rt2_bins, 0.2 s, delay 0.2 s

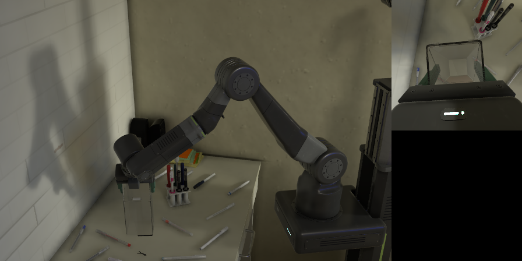R 654 -57 160, -6 -48 -88, -99 11 0, 88. Base. Camera 630 1256 977, -12 -90 -43, -99 13 -1

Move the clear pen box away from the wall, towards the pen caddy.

0 128 128 128 128 128 128 23 128 128 128
